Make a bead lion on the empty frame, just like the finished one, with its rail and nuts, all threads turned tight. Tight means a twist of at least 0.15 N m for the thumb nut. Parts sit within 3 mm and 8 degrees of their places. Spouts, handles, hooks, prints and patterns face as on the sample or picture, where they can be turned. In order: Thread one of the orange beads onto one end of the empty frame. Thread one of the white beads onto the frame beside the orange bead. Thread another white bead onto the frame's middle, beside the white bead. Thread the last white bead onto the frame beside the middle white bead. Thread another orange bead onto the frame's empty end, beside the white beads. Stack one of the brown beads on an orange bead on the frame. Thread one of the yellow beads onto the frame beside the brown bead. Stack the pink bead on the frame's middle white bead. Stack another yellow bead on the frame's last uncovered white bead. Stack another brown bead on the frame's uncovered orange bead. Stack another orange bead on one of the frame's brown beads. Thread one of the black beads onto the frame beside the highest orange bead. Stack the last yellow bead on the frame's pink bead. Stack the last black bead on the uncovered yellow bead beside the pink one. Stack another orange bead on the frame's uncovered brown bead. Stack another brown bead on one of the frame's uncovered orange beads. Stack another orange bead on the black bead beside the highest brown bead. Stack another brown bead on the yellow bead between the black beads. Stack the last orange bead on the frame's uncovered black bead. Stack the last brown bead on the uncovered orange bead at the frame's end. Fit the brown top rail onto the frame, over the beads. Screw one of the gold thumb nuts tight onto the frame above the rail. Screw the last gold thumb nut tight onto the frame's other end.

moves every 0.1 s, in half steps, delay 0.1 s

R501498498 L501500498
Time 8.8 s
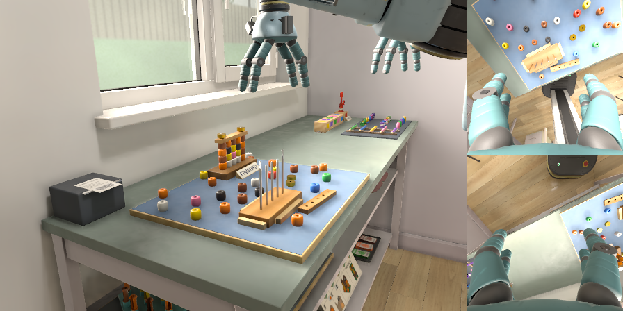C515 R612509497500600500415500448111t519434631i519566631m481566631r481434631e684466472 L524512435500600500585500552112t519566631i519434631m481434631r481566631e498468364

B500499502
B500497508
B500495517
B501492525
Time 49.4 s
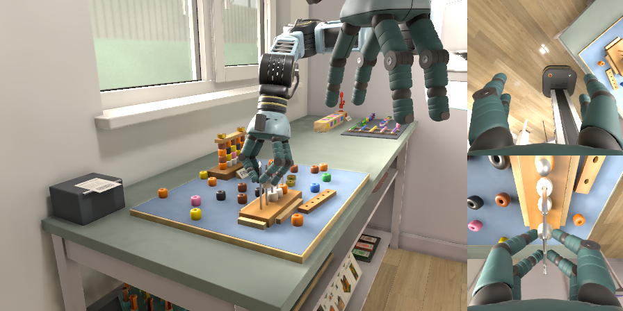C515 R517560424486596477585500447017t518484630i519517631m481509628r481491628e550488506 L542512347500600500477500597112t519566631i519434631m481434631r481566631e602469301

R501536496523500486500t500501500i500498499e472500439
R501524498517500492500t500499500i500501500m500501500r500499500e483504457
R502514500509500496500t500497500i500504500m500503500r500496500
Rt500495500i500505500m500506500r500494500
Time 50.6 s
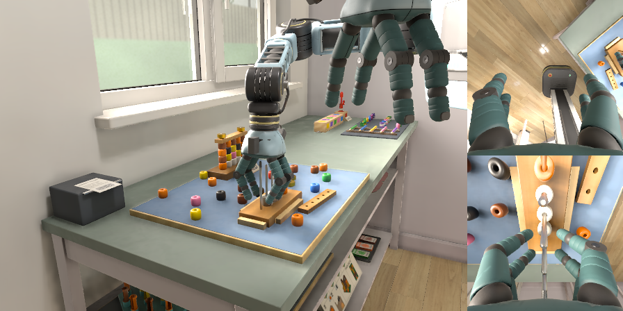C515 R517565423496600494585500447034t518475631i519525631m481524631r481476631e545487496 L543512347500600500476500597112t519566631i519434631m481434631r481566631e602469301

R493380514
R487374524502506500500
R473406542501510498500r500499500
R455458569503516497500
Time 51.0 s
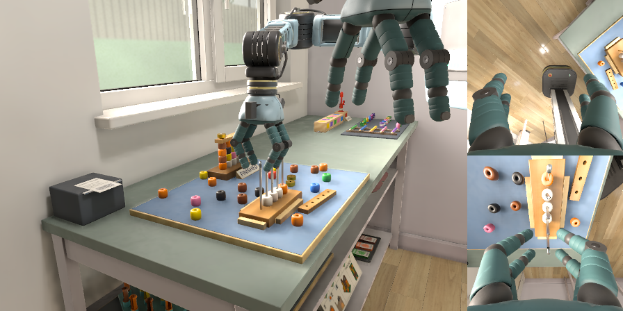C515 R515548425496600494584500446034t518475631i519525631m481525631r481476631e546482499 L543512347500600500477500597112t519566631i519434631m481434631r481566631e602469301

R440512589503520497500e516502533
R434546599503522497500
R432560601503524497500
R434566601504524499500
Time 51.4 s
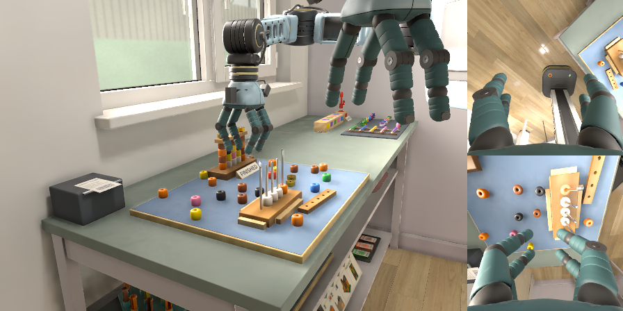C515 R506546438497600496578500438034t518475631i519525631m481525631r481475631e549481504 L543512347500600500476500597112t519566631i519434631m481434631r481566631e602469301

R436568600504524499500
R434568601504522499500
R437564596504522499500
R442560589504520499500
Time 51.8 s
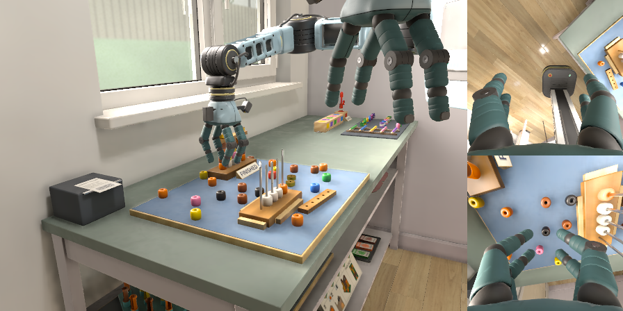C515 R493559457499600498568499426034t518475631i519525631m481525631r481475631e550487507 L543512347500600500476500597112t519566631i519434631m481434631r481566631e602469301

R451550576504518499500
R463538559502514500500
R475526539
R485516522502506501500
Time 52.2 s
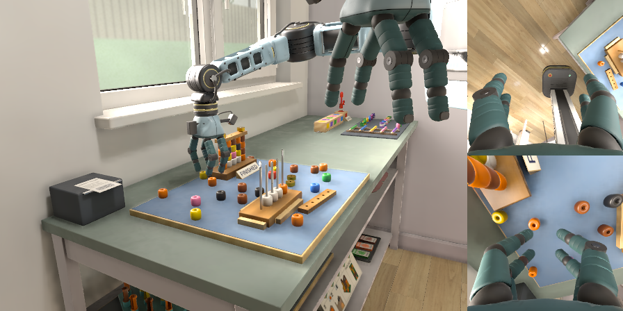C515 R485567470501600499560499420034t518475631i519525631m481525631r481475631e549491505 L542512347500600500477500597112t519566631i519434631m481434631r481566631e602469301

R493508512
hold
hold
hold
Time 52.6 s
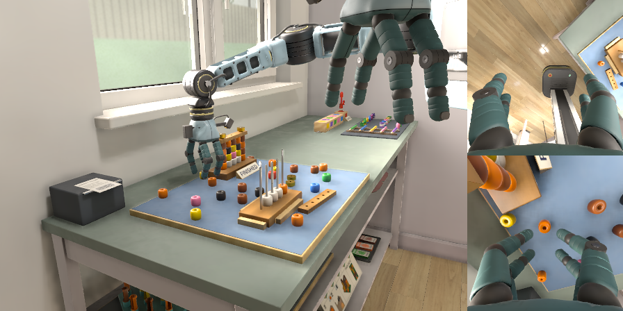C515 R483569472500600500558500419034t518475631i519525631m481525631r481475631e549492505 L543512347500600500476500597112t519566631i519434631m481434631r481566631e602469301

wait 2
R502510500
R504522499
R504530499
R502532500t500505500i500495500m500495500r500505500
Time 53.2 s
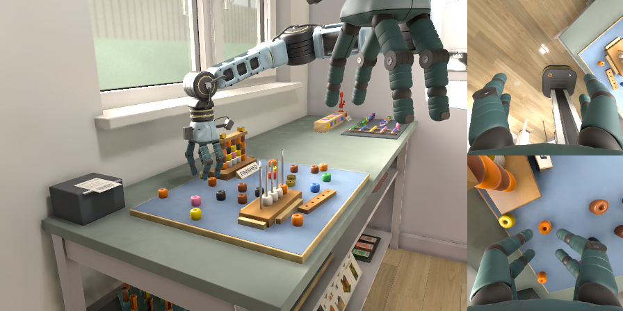C515 R483570472500600500558500419034t518475631i519525631m481525631r481475631e549492504 L543512347500600500476500597112t519566631i519434631m481434631r481566631e602469301

R502526500t500510500m500491500r500509500
R502518500t500504500i500495500m500496500r500504500
Rt500504500i500495500m500496500r500504500
Rt500501500i500497500m500499500
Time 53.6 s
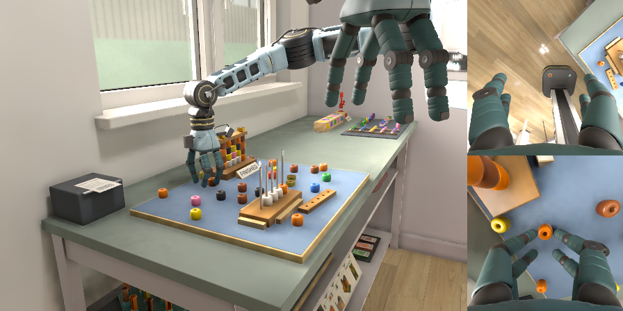C515 R483575472500600500558500419023t518481631i519520631m481519631r481481631e548495503 L542512347500600500477500597112t519566631i519434631m481434631r481566631e602469301

Rt500504499i500495498m500495499r500505499
Rt500506498i500492497m500492498r500508498
Rm500493498
hold
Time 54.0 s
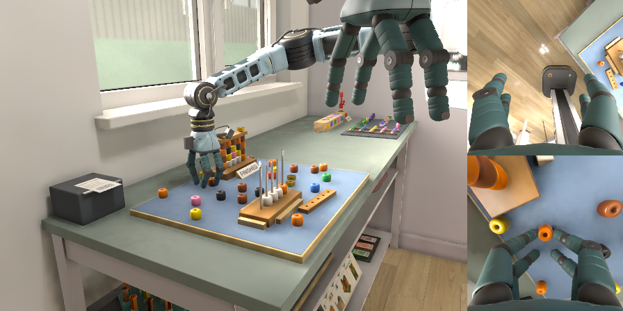C515 R483576472500600500558500419018t518483630i519518631m481514630r481486630e548495503 L543512347500600500476500597112t519566631i519434631m481434631r481566631e602469301

R505488497t500505499i500493498m500497499r500503499
R508470490498498500500
R517452471498494500500
R532440445500488500500
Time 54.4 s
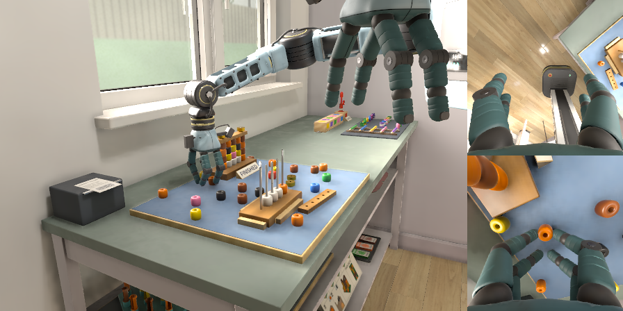C515 R484573471500600500559500419018t518484631i519518631m481510628r481490629e549493504 L542512347500600500476500597112t519566631i519434631m481434631r481566631e602469301

R546436420500482500500e498464500
R554436404500480500500
R557440399500478500500
R559442397500478498500
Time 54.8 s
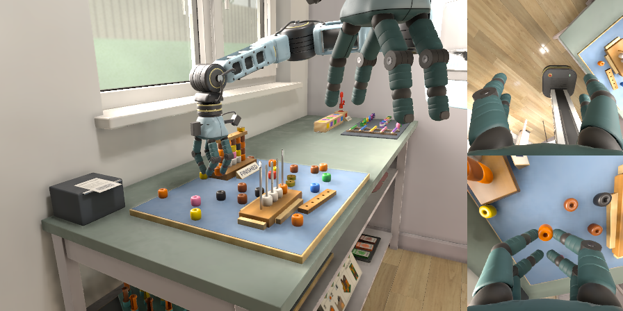C515 R491563458499600500566500425018t518484631i519518631m481510628r481490629e549487504 L543512347500600500476500597112t519566631i519434631m481434631r481566631e602468301

R559442397500478498500
R559442397500480498500
R557442399500480500500
R557442399500478500500
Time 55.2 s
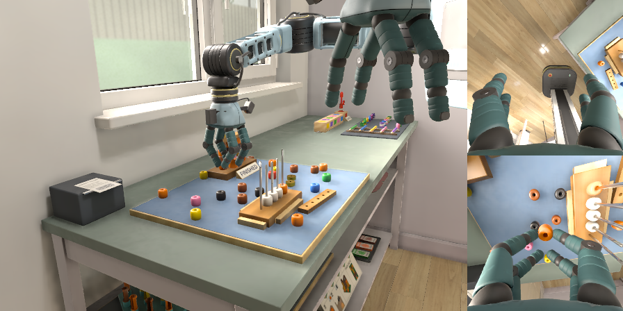C515 R501553440500600500575500434018t518484631i519518631m481510628r481490629e546483499 L543512347500600500477500597112t519566631i519434631m481434631r481566631e602468301

R554446404500480498500
R551450413500482498500
R544462427500486498500
R534472446498488500500e491484465
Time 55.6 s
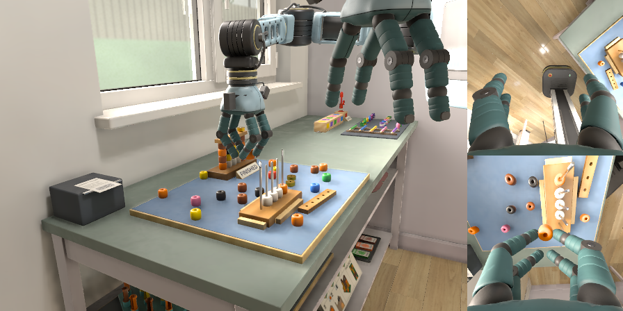C515 R510544424500600501582500443018t518484631i519518631m481510628r481490629e544480491 L543512347500600500477500597112t519566631i519434631m481434631r481566631e602468301

R524486463498492500500e493490473
R514496480e496496483
R508500490e497500488
R503500497500498498500
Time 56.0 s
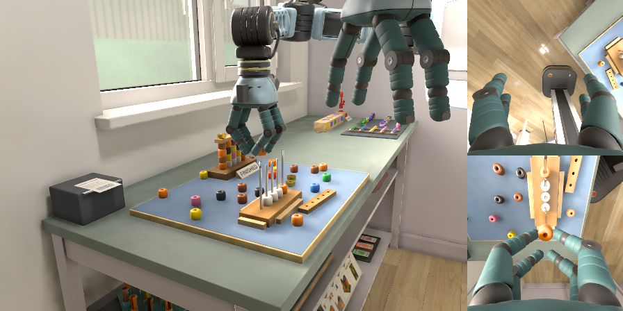C515 R513542418500600500585500447018t518484631i519518631m481510628r481490629e543478488 L543512347500600500477500597112t519566631i519434631m481434631r481566631e602468301

hold
hold
hold
R500510502
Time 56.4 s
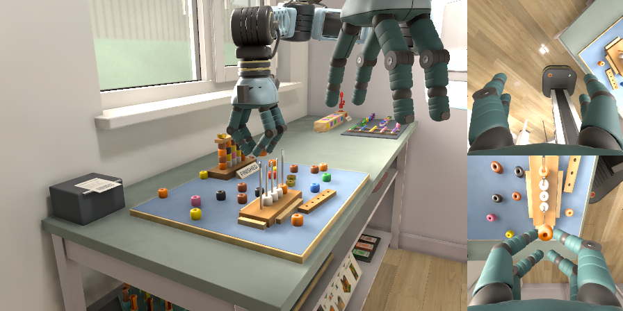C515 R513542418501600500585500448018t518484631i519518631m481510628r481490629e543478488 L543512347500600500476500597112t519566631i519434631m481434631r481566631e602469301

R500520502
R500530502
R500538502500500502500
R500564502
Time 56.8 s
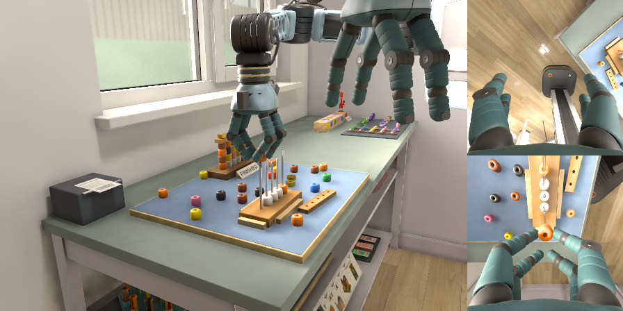C515 R513546418501600500585500448017t518484631i519518631m481510628r481490629e543480488 L543512347500600500476500597112t519566631i519434631m481434631r481566631e602469301

R502588501
R502600501
R502596501t500504499i500494499
R502576501t500501500i500498500
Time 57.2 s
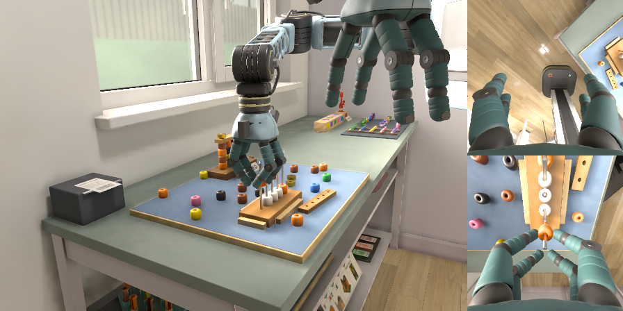C515 R513560418500600501585500448018t518484631i519518631m481510628r481490629e542485486 L543512347500600500476500597112t519566631i519434631m481434631r481566631e602469301

R502552501t500499500i500501500m500501500r500499500
R502528501t500497500i500503500m500503500r500496500
Rt500495499i500505499m500506500r500494500
Rt500492500i500508500m500511502r500489502
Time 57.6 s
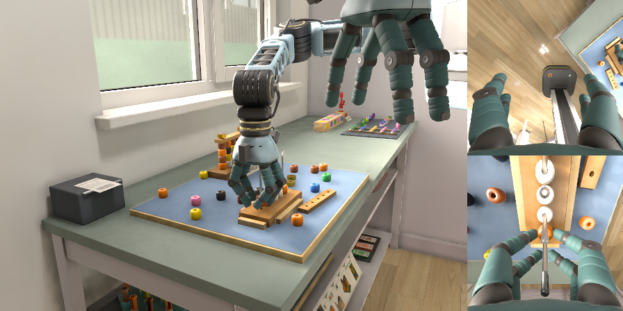C515 R513569418500600500585500448023t518481631i519520631m481512628r481487629e542490485 L543512347500600500477500597112t519566631i519434631m481434631r481566631e602469301

Rt500494500i500504500m500511502r500489502
Rm500509502
Rm500506501r500495501
R502486501r500497501
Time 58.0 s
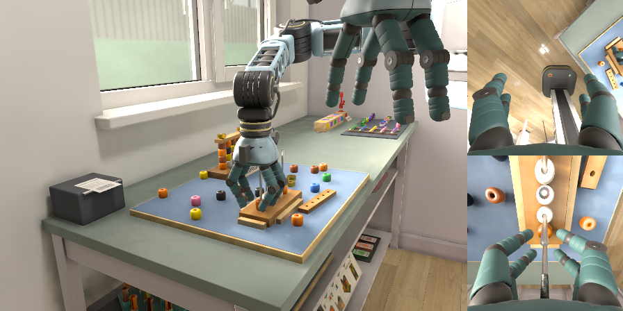C515 R513569418500600500585500448033t518475631i519525631m481523630r481477630e542490485 L543512347500600500476500597112t519566631i519434631m481434631r481566631e602469301

R502466501
R501434504
R500404508r500499500
R498386517e507446521
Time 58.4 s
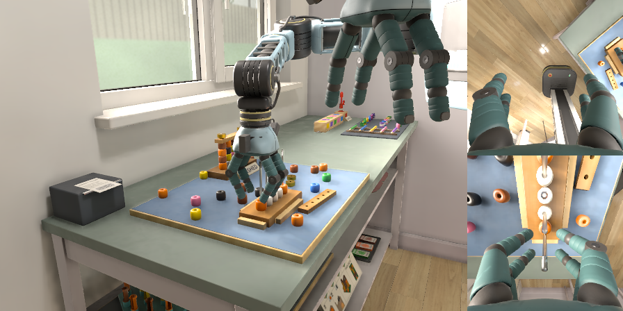C515 R513562418500600500585500448033t518475631i519525631m481524631r481476631e542488486 L543512347500600500477500597112t519566631i519434631m481434631r481566631e602469301

R497382528
R492406549
R485448580
R480500600
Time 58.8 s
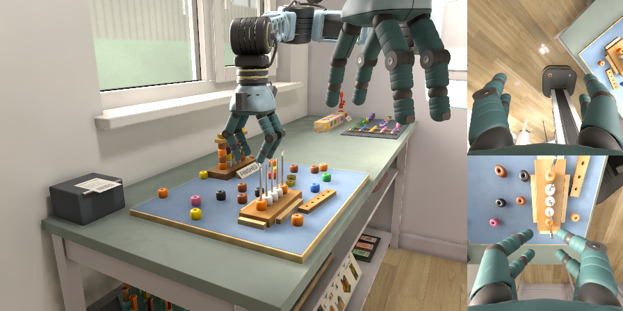C515 R512544424499600500585500448033t518475631i519525631m481524631r481475631e544480491 L543512347500600500477500597112t519566631i519434631m481434631r481566631e602468301

R479546604
R480574600
R482588595500500500500
R483586589
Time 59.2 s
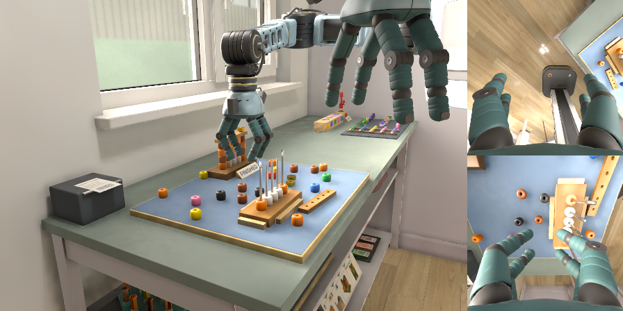C515 R507553443500600500585500448033t518475631i519525631m481524631r481475631e549484505 L543512347500600500476500597112t519566631i519434631m481434631r481566631e602468301

R485580582
R488566569
R492550551
R494534534
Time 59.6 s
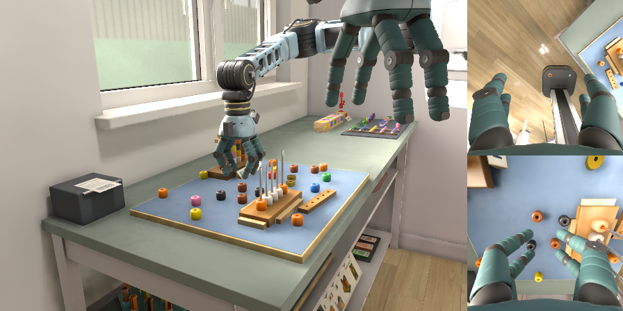C515 R505565454500600500585500448033t518475631i519525631m481524631r481475631e552488510 L543512347500600500476500597112t519566631i519434631m481434631r481566631e602468301

R499520521
R499510511
hold
hold
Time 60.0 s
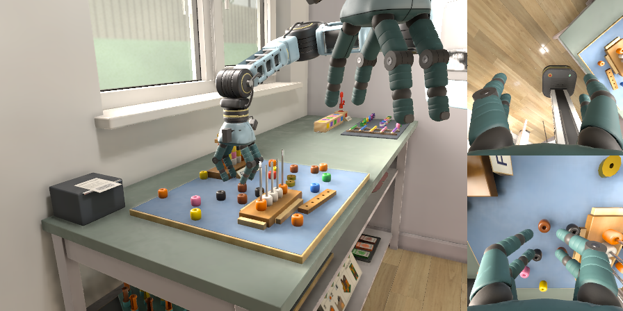C515 R504569458500600500585500448033t518475631i519525631m481524631r481475631e553490512 L543512347500600500476500597112t519566631i519434631m481434631r481566631e602468301

hold
R502510501
R502522501
R502532501
R502532500t500505500i500495500m500496500r500505500
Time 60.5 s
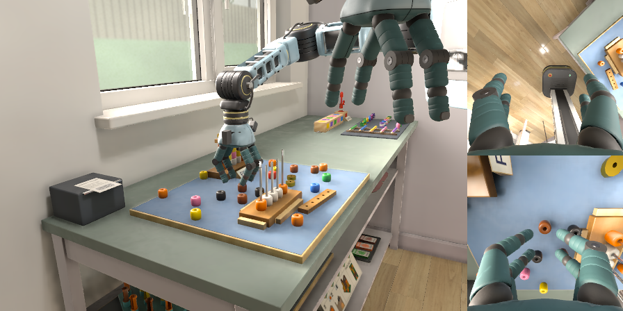C515 R504570458500600500585500448033t518475631i519525631m481524631r481475631e553490512 L543512347500600500477500597112t519566631i519434631m481434631r481566631e602468301

R502526500t500510500
R502518500t500504500r500505500
R502508500t500504500i500495500m500496500r500505500
Rt500503500i500495500m500496500r500505500
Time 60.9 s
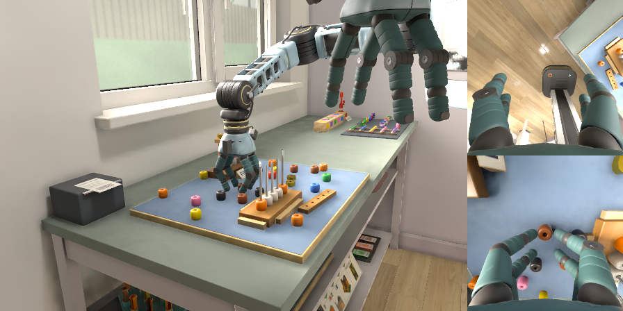C515 R504575458500600500585500448022t518482631i519520631m481521631r481479631e553492511 L543512347500600500477500597112t519566631i519434631m481434631r481566631e602468301

Rt500503500
Rt501500500i500499500m500499500r500501500
Rt500503499i500495498m500497499r500504498
Rt500505498i500491497m500494498r500507497
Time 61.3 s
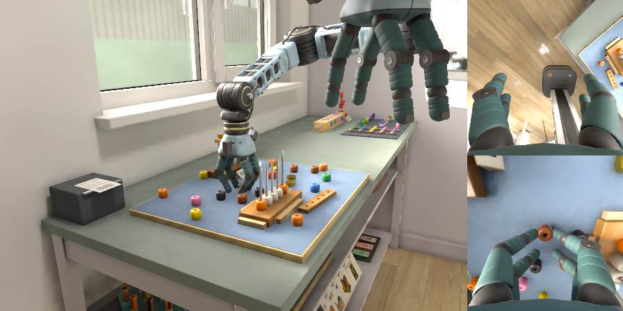C515 R504576458500600500585500448019t519482631i519518631m481518631r481484631e553492510 L543512347500600500476500597112t519566631i519434631m481434631r481566631e602468301

R504488499i500492497e498488499
R507468496t500506498i500492497m500495498r500505498
R516442488m500497499
R531418476
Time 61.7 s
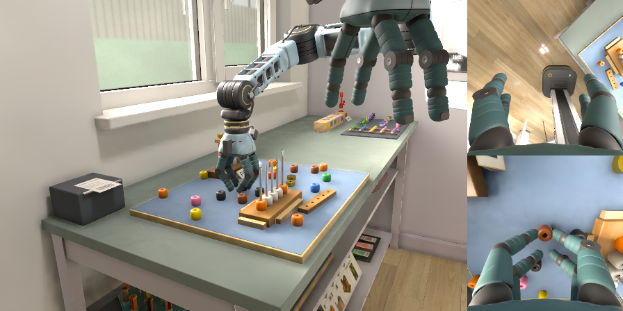C515 R504574458500600500585500448017t519483631i519517631m481513629r481490628e553491511 L542512347500600500476500597112t519566631i519434631m481434631r481566631e602469301

R545404466r500501500
R555398457
R561398454
R564400451
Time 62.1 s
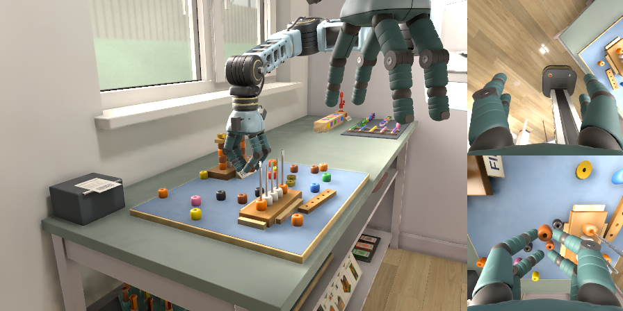C515 R511559453499600500585501448017t519483631i519517631m481511628r481491628e555486513 L543512347500600500476500597112t519566631i519434631m481434631r481566631e602469301

R564410451
R564426451
R555450457
R545476466
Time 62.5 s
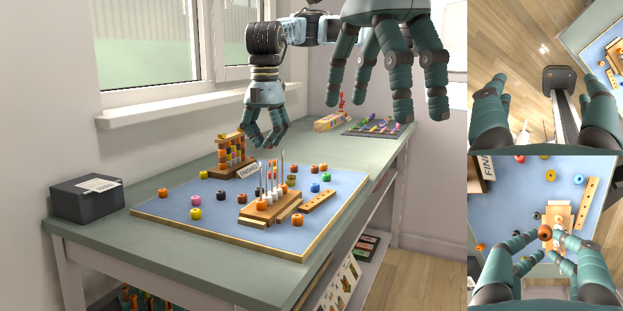C515 R521544445499600500585501447017t519484631i519517631m481511628r481491628e555481513 L543512347500600500476500597112t519566631i519434631m481434631r481566631e602469301

R530494478
R517506487
hold
R504506499
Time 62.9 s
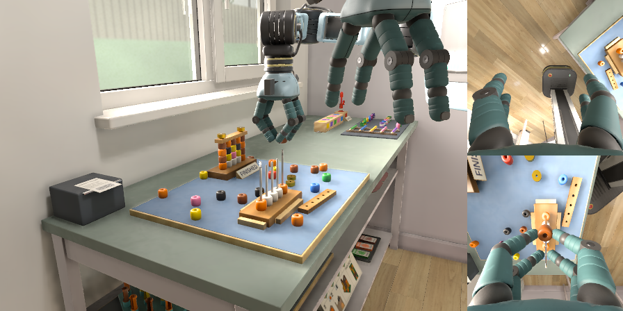C515 R527541440500600500585500447017t519484631i519517631m481511628r481491628e554479512 L543512347500600500477500597112t519566631i519434631m481434631r481566631e602469301

hold
hold
hold
R502508500
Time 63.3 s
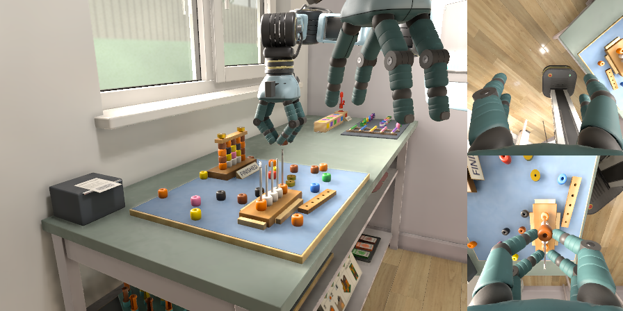C515 R527542440500600500585500448017t519484631i519517631m481511628r481491628e554480512 L543512347500600500476500597112t519566631i519434631m481434631r481566631e602469301

R500518502
R500526502e497502497
R500534502
R502552500
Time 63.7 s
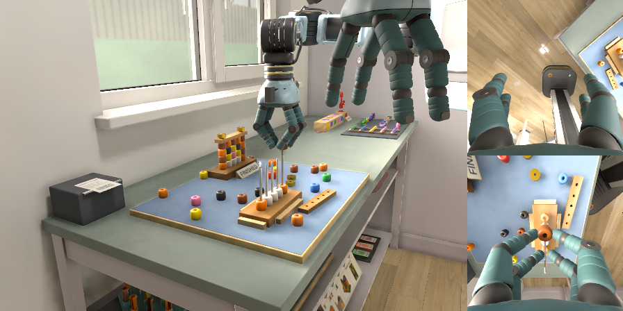C515 R527545440500600500585500447017t519484631i519517631m481511628r481491628e554481511 L543512347500600500477500597112t519566631i519434631m481434631r481566631e602469301

R502574500
R502584500
R502582501t500504499i501494498
R502566501t500501500i500498500
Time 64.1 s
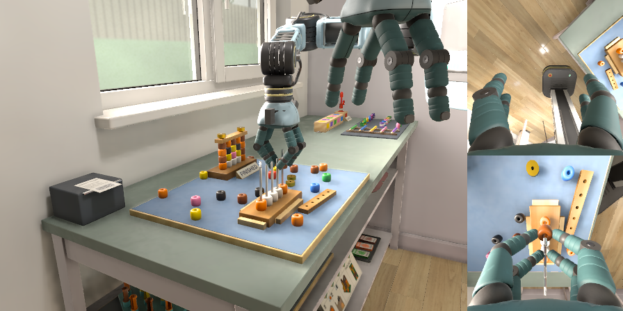C515 R527557440500600500585500448017t519483631i519517631m481511628r481491628e552484510 L543512347500600500476500597112t519566631i519434631m481434631r481566631e602469301

R502546501t500499500i500501500m500501500r500499500
R502524500t500497500i500503500m500503500r500497500
R502510500t500495500i500505500m500506501r500494501
Rt500492500i500508500m500510502r500488502
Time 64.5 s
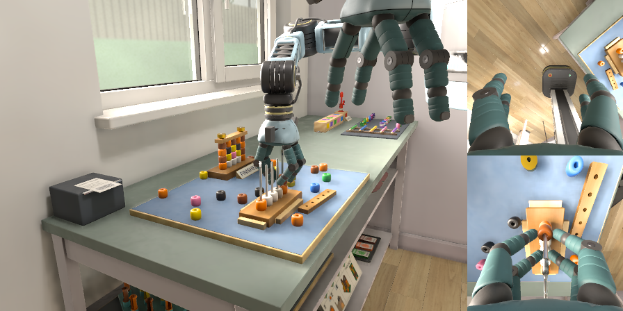C515 R527565440500600500585500448021t519481631i519519631m481512628r481490628e551487509 L543512347500600500476500597112t519566631i519434631m481434631r481566631e602469301

Rt500495500i500505500m500510502r500488502
Rt500497500m500508502r500490502
Rm500505501
R502486501m500503501r500496501
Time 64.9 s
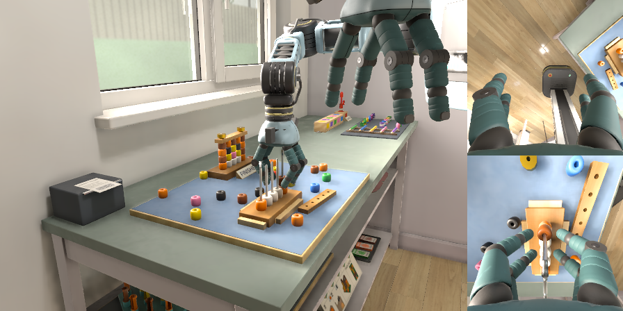C515 R527565440500600500585500448033t519475631i519525631m481522630r481478630e551488509 L543512347500600500476500597112t519566631i519434631m481434631r481566631e602469301

R500466500
R496434499
R488404495499500502500m500501500e505460505
R470398487497502503500
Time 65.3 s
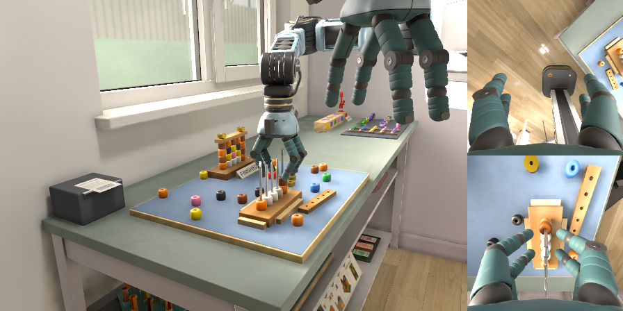C515 R526559440500600500585500448033t519475631i519525631m481524631r481475631e552486510 L543512347500600500476500597112t519566631i519434631m481434631r481566631e602469301

R445412477491502504500
R420448466489500507500
R404488460486500510500
R397526458486500510500
